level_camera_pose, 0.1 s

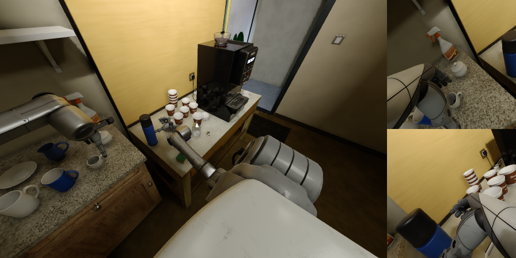R -241 603 662, -93 34 10, 11 0 99, 90, tips 10 -2 134, 25 104 135, 6 104 135, -11 105 131. L -412 453 360, 0 100 0, 75 0 -66, 104, tips 9 10 133, 25 -112 135, 6 -113 135, -11 -113 131. Camera 792, 0 69 72, 100 0 0
R440651416407534510511500599090t500500500i500500500m500500500r500500500 L397613340500600500575500434104t500500500i500500500m500500500r500500500

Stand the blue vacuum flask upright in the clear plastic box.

R439651416407534510511500599090
